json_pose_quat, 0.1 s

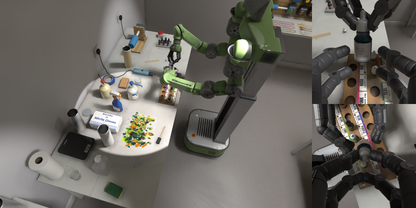R 470 -121 212, 0 48 -88, 94 -30 -16, 10, tips 19 -11 146, 18 15 146, -18 4 142, -18 -6 143. L 475 -67 172, 0 -88 -47, -100 0 0, 40, tips 19 27 147, 18 -29 147, -18 -27 147, -18 27 147. Base. Camera 319 1092 1328, 14 -56 -82, -97 -25 1
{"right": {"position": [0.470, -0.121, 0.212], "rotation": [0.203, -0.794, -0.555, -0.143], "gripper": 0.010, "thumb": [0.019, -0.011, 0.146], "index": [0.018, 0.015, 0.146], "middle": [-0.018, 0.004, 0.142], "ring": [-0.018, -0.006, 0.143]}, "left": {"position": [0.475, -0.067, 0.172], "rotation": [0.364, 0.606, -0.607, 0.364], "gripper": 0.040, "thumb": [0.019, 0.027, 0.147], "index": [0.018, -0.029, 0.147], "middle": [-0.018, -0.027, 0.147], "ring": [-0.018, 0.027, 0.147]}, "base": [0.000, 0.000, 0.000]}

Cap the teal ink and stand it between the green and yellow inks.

{"right": {"position": [0.468, -0.118, 0.207], "rotation": [0.155, -0.725, -0.657, -0.140], "gripper": 0.000, "thumb": [0.019, 0.019, 0.128], "index": [0.016, -0.029, 0.116], "middle": [-0.018, -0.027, 0.120], "ring": [-0.018, 0.026, 0.120]}, "left": {"position": [0.475, -0.046, 0.180], "index": [0.018, -0.028, 0.147]}}
